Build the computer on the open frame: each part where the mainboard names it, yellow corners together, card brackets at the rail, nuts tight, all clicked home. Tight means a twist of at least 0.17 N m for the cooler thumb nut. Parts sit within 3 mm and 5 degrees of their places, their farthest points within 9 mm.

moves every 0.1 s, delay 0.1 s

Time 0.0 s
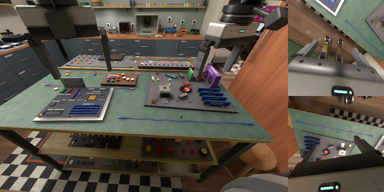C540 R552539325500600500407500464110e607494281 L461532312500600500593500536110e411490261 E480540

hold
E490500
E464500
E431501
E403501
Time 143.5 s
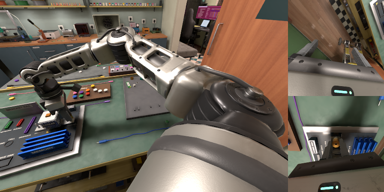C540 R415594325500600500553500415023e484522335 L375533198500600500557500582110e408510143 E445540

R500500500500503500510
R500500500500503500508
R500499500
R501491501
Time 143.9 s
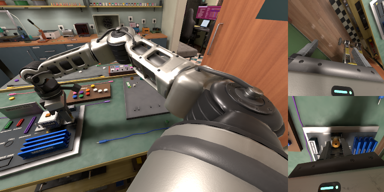C540 R415594325500600500551500414031e484522335 L375533198500600500557500582110e408510143 E445540

R504483503500499500500
R511481509500497499500
R520485515500495499495
R530490524501492498500
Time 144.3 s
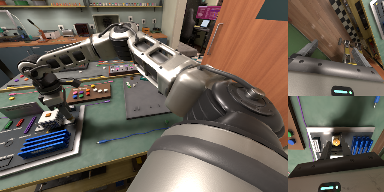C540 R417589327501600500553500415031e487519336 L375533198500600500557500582110e408510143 E445540

R539493530502490498500
R543495533502489497500
R544497534502489497500
R544498534502489498500e541498513
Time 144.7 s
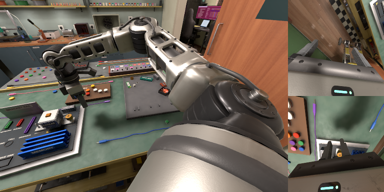C540 R432585339503600502564500423026e501517344 L375533198500600500557500582110e408510143 E445540

R545499534502489498500e542497510
R545498535502488498500
R545499534502488497500
R544500534502489497500
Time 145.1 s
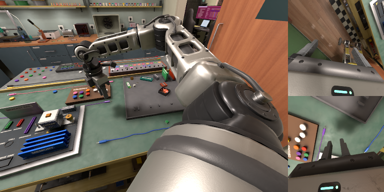C540 R451585354505600506576500435026e520517349 L375533198500600500557500582110e408510143 E445540

R544500534503489498500
R544500535503489498500
R544500534502488498500
R544500535502488498500
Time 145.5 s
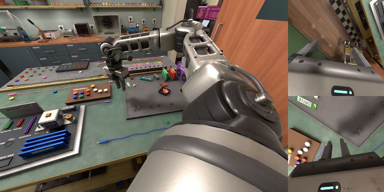C540 R470585368507599511586500449026e537520349 L375533198500600500557500582110e408510143 E445540

R545500535503489499500
R545500534503489499500
R544500534503489499500
R543500534503488499500
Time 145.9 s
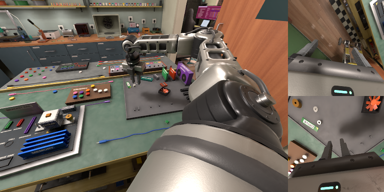C540 R490585383506599515593500464026e552525347 L375533198500600500557500582110e408510143 E445540

R544501534503488499500
R545501535504488499500
R544500535504489499500
R544500534503489499500
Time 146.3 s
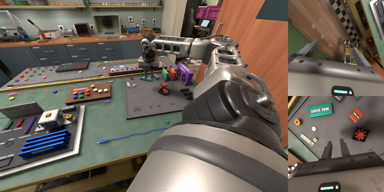C540 R508585398504598520598500481026e563530343 L375533198500600500557500582110e408510143 E445540

R544500534503488499500
R544500534503488499500
R544501534503488500500
R544501535504488500500
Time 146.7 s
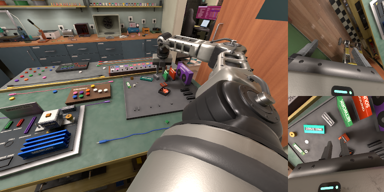C540 R527585413501597525600500497026e567532340 L375533198500600500557500582110e408510143 E445540

R544501534504489500500
R539501531503490500500
R533500527502491500500
R523500519502493500500e480493509
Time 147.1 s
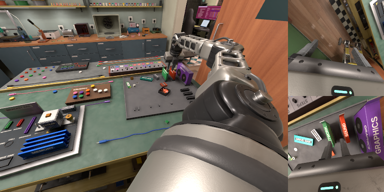C540 R546585428496596529599500513026e565531342 L375533198500600500557500582110e408510143 E445540

R514500512502496499500e485495507
R506500506e492498503
R501500502501499500500e498500501
hold
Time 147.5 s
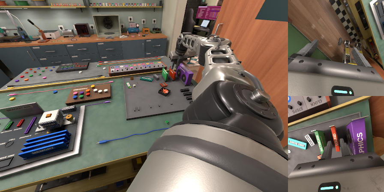C540 R553586433494595530598499520026e558530345 L375533198500600500557500582110e408510143 E445540

R500500500
R500501500
R499507501
R498513502
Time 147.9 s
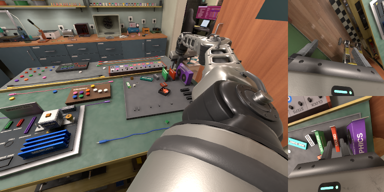C540 R553586434494595531598500521026e558529345 L375533198500600500557500582110e408510143 E445540

R498517502
R499517501
R500513500
R500508500
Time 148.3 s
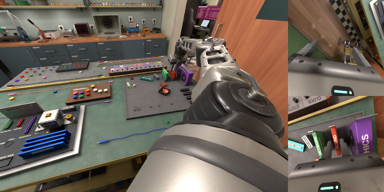C540 R552592434494595531598500520026e556531346 L375533198500600500557500582110e408510143 E445540

hold
R500501500
hold
hold
R500500500500500500474
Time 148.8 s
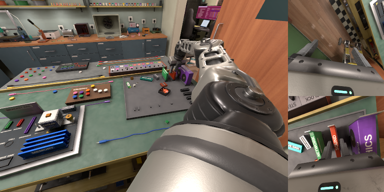C540 R552594434494595531598500520026e556532346 L375533198500600500557500582110e408510143 E445540

hold
hold
hold
R500492500
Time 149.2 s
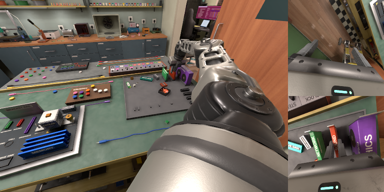C540 R552594434494595531598500520013e556532346 L375533198500600500557500582110e408510143 E445540

R500478500
R497466498
R492459496
R483459493499502500500
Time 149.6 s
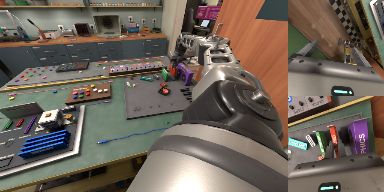C540 R551584434494595531598500521013e558530345 L375533198500600500557500582110e408510143 E445540

R472464489499503500500
R462473485500503500500
R456484482500504500500
R452495480500505500500
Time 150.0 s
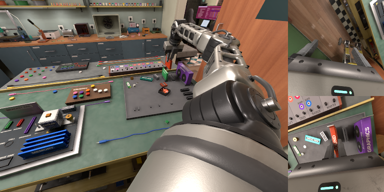C540 R538570428495595531599500516013e561527343 L375533198500600500557500582110e408510143 E445540

R450503480500504500500
R450508480500504500500
R450511480499504500500e488493504
R450512480499505501500e485492506
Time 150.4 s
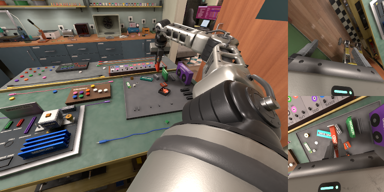C540 R517572420498595531600499510013e561527344 L375533198500600500557500582110e408510143 E445540

R451513480500505501500e482492507
R454515480500504500500e479491507
R459514482500503500500
R467512487500503501500
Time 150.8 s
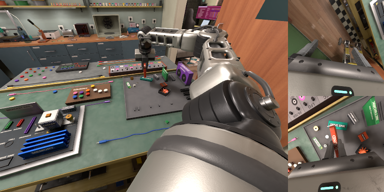C540 R497578411500595531600499503013e553523346 L375533198500600500557500582110e408510143 E445540

R478511492
R489508495
R496503498
R499500500500500500500
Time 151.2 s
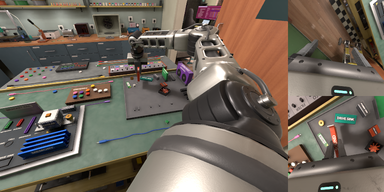C540 R489582408500595531600500501013e547522348 L375533198500600500557500582110e408510143 E445540

R500499500
hold
B500500503
B500500514
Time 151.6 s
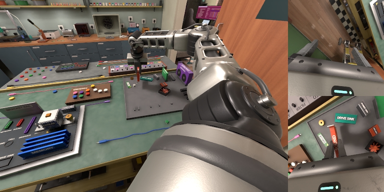C540 R489582408500595531600500501013e547522348 L375533198500600500557500582110e408510143 E445540

B500500528
R498499500 B500500543
L500500498 B500500555
B500500565
